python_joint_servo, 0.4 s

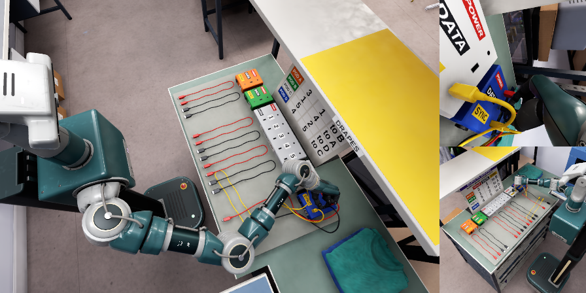R joints 60 34 -64 69 9 -80 23, 697 -335 899, -7 -72 -69, 100 -7 -3, 5, tips 16 31 124, 16 58 125, 7 45 64, -10 43 57, -22 41 51. Torso joints 706. Base. Camera 334 -294 1723, 9 37 -92, 93 -36 -5
arm.servo_j([1.048, 0.591, -1.123, 1.205, 0.157, -1.389, 0.407])
arm.gripper.move(0.005)
arm.move_thumb(0.016, 0.031, 0.124)
arm.move_index(0.016, 0.058, 0.125)
arm.move_middle(0.007, 0.045, 0.064)
arm.move_ring(-0.010, 0.043, 0.057)
arm.move_little(-0.022, 0.041, 0.051)
torso.move(0.706)
base.move(0.000, 0.000, 0.000)

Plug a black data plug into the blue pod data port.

arm.servo_j([1.039, 0.584, -1.124, 1.191, 0.149, -1.390, 0.423])
arm.gripper.move(0.000)
arm.move_thumb(0.019, 0.058, 0.114)
arm.move_index(0.021, 0.032, 0.113)
arm.move_middle(0.007, 0.044, 0.063)
arm.move_ring(-0.011, 0.043, 0.056)
arm.move_little(-0.021, 0.041, 0.051)
